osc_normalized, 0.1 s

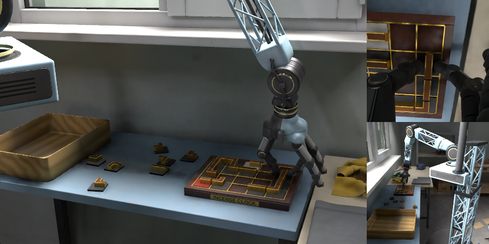R 782 -63 51, 12 13 -98, 62 -79 -3, 20, tips 0 -22 176, 30 101 174, 0 21 178, -30 101 174. Camera -61 -992 624, 47 82 -33, 86 -51 -3

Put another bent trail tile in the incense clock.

[0.000, 0.000, 0.000, 0.000, 0.000, 0.000, 0.73, 0.000, 0.000, 0.000, 0.000, 0.000, 0.000, 0.000, 0.000, 0.000, 0.000, 0.000, 0.000]
